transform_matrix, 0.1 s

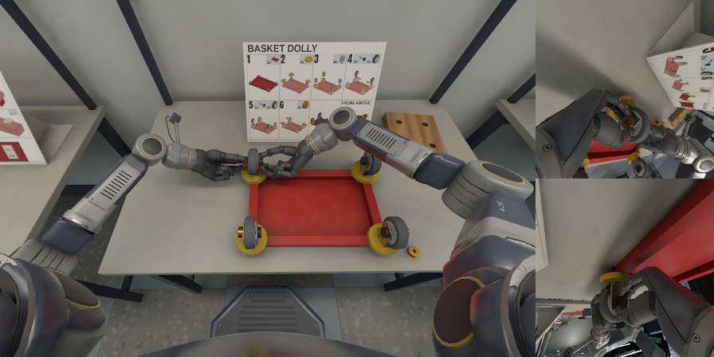R 493 11 85, 1 100 0, -44 0 -90, 18, tips 14 29 124, 23 61 125, 5 63 125, -10 43 56, -22 42 51. L 491 73 86, -1 -100 0, -31 0 95, 20, tips 16 -29 124, 24 -64 125, 6 -63 125, -10 -40 60, -20 -39 54. Base. Head 0 57. Camera 104 0 598, 54 0 -84, 0 -100 0
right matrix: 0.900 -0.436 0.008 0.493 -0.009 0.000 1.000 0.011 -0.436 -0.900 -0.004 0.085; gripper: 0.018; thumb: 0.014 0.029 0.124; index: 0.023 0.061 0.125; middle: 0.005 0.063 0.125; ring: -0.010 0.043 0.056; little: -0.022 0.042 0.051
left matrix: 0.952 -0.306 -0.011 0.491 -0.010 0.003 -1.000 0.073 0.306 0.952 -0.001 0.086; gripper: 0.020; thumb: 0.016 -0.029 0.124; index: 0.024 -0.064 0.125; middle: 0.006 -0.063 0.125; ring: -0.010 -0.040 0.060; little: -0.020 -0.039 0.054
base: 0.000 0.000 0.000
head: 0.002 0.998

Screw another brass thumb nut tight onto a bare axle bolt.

right matrix: 0.689 -0.725 0.008 0.492 -0.005 0.006 1.000 0.012 -0.725 -0.689 0.001 0.087; gripper: 0.003; thumb: 0.016 0.046 0.119; index: 0.022 0.053 0.123; middle: 0.006 0.054 0.122; ring: -0.011 0.043 0.056
left matrix: 0.780 -0.626 -0.001 0.492 -0.003 -0.002 -1.000 0.073 0.626 0.780 -0.003 0.086; gripper: 0.005; thumb: 0.014 -0.045 0.119; index: 0.023 -0.055 0.123; middle: 0.006 -0.055 0.123; ring: -0.010 -0.041 0.058; little: -0.020 -0.039 0.053
